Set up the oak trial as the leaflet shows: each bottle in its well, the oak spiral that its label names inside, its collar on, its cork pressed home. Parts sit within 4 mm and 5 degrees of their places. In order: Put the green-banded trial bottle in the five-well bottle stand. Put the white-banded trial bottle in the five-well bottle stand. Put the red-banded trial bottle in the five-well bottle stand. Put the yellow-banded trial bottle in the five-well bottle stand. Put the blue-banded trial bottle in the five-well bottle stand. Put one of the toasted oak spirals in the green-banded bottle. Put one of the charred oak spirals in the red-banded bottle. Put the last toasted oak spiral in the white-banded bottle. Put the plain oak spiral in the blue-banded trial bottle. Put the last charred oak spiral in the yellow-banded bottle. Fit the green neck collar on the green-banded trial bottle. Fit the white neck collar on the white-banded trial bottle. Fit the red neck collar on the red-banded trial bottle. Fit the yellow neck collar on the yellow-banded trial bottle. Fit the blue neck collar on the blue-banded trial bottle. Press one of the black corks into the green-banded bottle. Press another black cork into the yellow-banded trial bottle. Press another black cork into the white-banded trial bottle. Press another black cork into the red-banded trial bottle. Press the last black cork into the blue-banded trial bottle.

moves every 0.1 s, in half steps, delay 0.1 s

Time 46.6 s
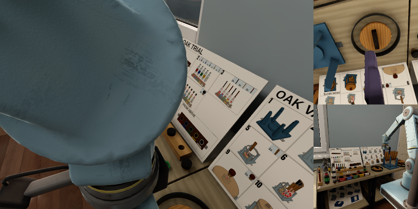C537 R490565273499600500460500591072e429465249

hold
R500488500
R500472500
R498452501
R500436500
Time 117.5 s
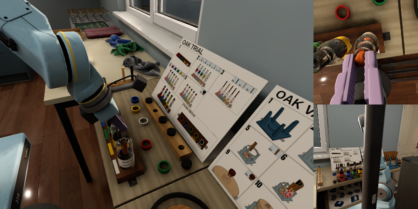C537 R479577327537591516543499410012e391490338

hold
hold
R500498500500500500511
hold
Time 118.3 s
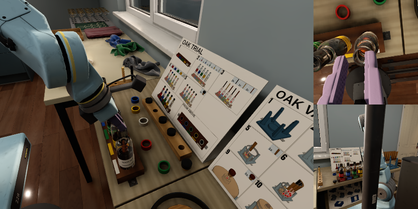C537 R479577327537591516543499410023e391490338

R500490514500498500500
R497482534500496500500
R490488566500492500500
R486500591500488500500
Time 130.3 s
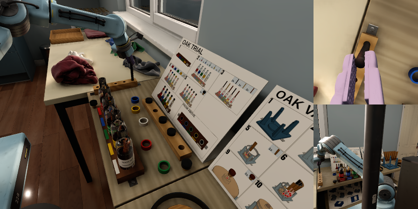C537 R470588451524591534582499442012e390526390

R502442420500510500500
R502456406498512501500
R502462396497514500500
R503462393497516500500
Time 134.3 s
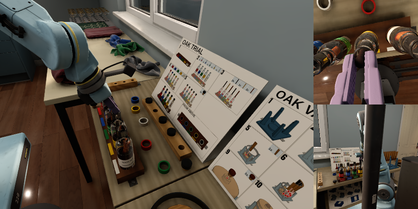C537 R472577343537592516542499409012e383488340

hold
hold
hold
hold
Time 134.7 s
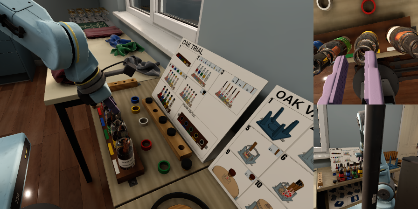C537 R472577343537592516542499409023e383488340

hold
hold
hold
hold
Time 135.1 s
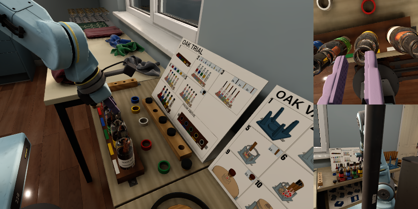C537 R472577343537592516542499409023e383488340

hold
hold
hold
R517490490500500503500
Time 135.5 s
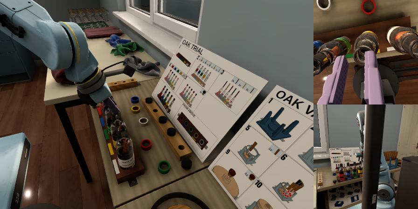C537 R472577343537592516542499409023e383488340

R537484476497500507500
R563492465495500511500e564532538
R580506458493500515500
R591514453492500516500
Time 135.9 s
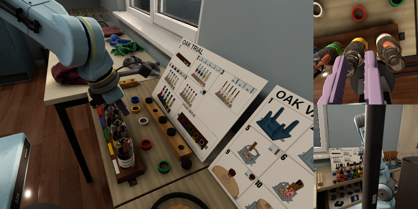C537 R482575337531594513543499409023e390492344

R594516449493500515524
R589530452493500515500
R580552458493500515500
R559576468495500511500
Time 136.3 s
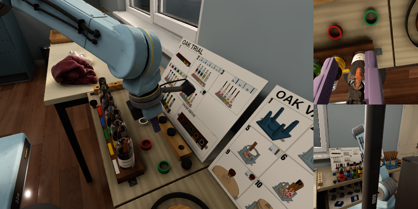C537 R501581327519598508543499409043e414505348

R537596479
R516604491498500501500
R503606498
R500592503
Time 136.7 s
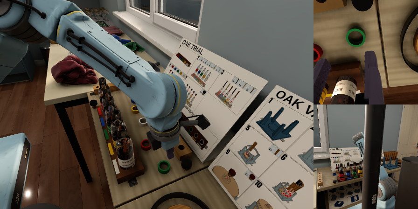C537 R508605323515599506543499410047e432520349

R497568500
R498538501
hold
R500500500
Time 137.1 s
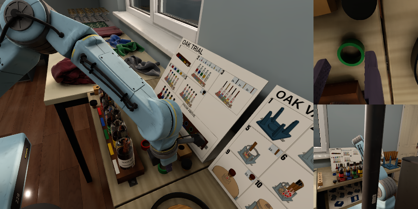C537 R508614323515599506542499409047e435524350

hold
R500500500
R498510501
R496522501
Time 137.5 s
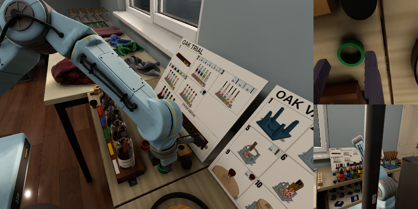C537 R508614323515599506543499410047e435524350

R496530501503500500500
R497530502503500500460
R500520503500500500460
R500508503500500500460
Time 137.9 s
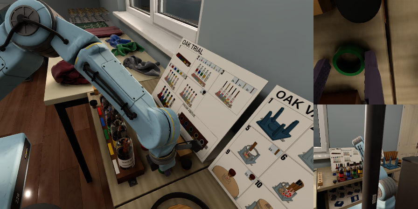C537 R507621323515599507543500410044e437526350

R498500501500500500461
hold
hold
hold
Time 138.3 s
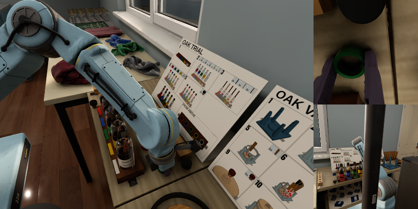C537 R507621324515599507543500410035e437527350

hold
hold
R500474500
R500444500
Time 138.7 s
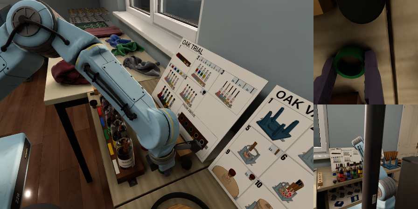C537 R507620324515599507543500410035e437527350

R500418500
R502404499
R500396500
R498398501
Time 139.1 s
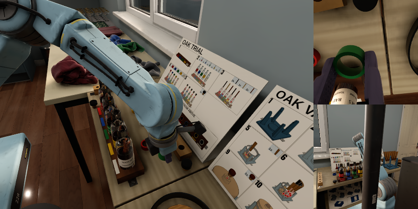C537 R507602324515599507543500410035e431519349

R488400511500498500500
R476406522500496500500
R455424537498492501500
R435448551498488501500
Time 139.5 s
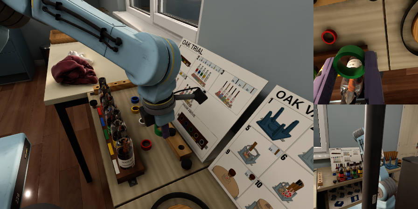C537 R504581327515599507545500411035e422510347

R422470560500486500500
R420488564500486500500
R420494564498486501500
R417494566498486501500
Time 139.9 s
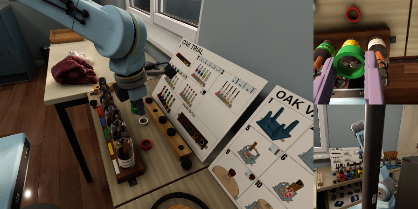C537 R485574342514599508555499417035e401498350

R419496565500486500500
R423500561500486500500
R439510548500490500500
R460518530500494500500
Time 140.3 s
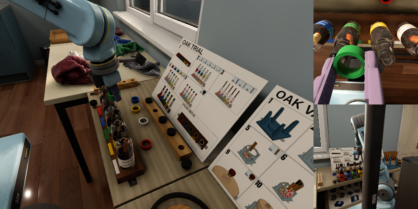C537 R470574354514599510562499422035e388493349

R482514515501496502500
hold
hold
R500500500
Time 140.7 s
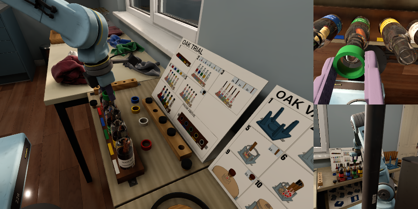C537 R466576356513599510564499423035e385492349

R500504500498500501500
R501508502
R501510502
R500512500
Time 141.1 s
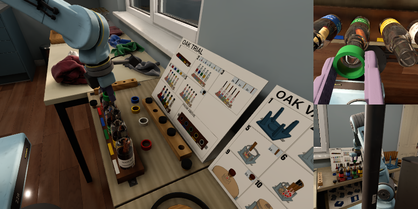C537 R466578357513599509564499423035e385493350

R500512500
R500512500
R500510500
R500510500
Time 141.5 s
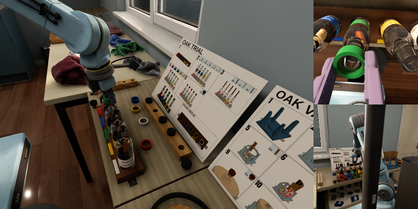C537 R466580357513599509564499423035e386493351

R500512500
R500512500
R500512500
R500512500
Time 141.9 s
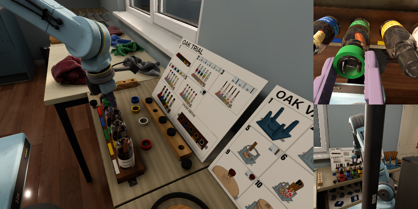C537 R466583357513599509564499423035e387494351

R500512500
R500510500
R500510500
R500510500
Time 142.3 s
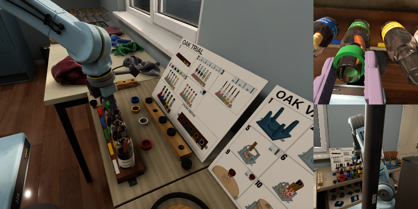C537 R466585357513599509564499423035e388494352

R500512500
R500512500
R500512500
R500508500
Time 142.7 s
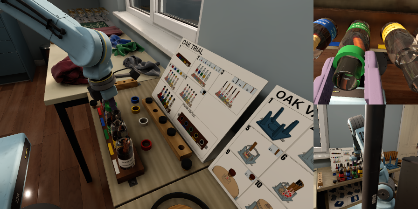C537 R466588357513599509564499423035e389495353

hold
hold
R500500500500500500511
hold
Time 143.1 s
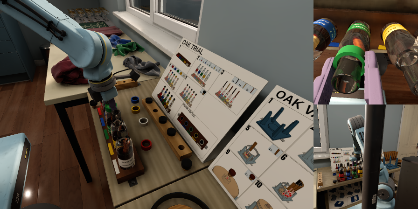C537 R466588357513599510564499423037e389495353

hold
hold
hold
hold
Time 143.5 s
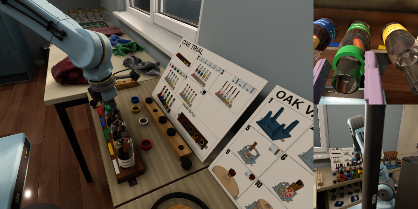C537 R466588357513599510564499423046e389495353

R503476498
R509456499
R529472516498500501500
R551504537496500505500
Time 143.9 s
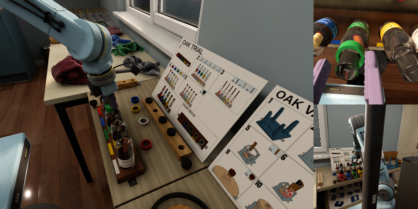C537 R468582357513599510564499423046e388494352

R563536548495500506500
R565554550496500505500
R563566548498500504500
R560572546498500504500
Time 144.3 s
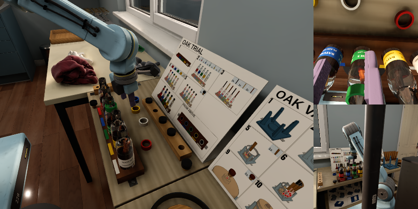C537 R482593368508599506564499423046e404508365

R548582537498500504500
R534588527
R519580513
R505562504
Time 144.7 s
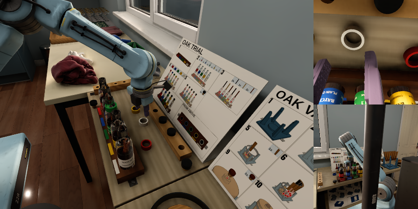C537 R490608374506600505564500423046e413519371

R500534500
hold
hold
R500500500498500501500
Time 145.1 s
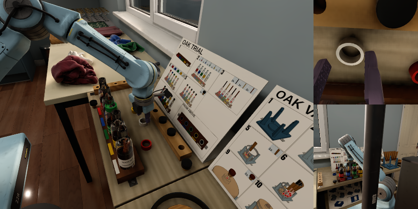C537 R490615374506600505564500423046e416524373

R500500500
hold
R500502500
R497512500502498499500
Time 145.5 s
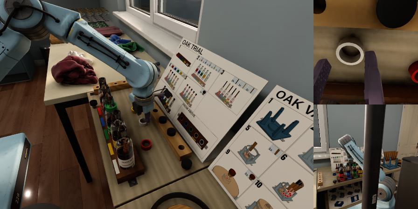C537 R490614374506600504564500423046e416524373

R494522502
R496528501499500498500
R498528501499500498460
R497518502500500500460
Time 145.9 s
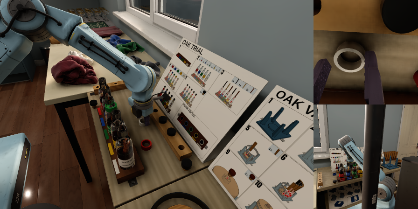C537 R490619374507600504565499424046e416525374

R498506501500500500460
R500500503500500500464
hold
hold
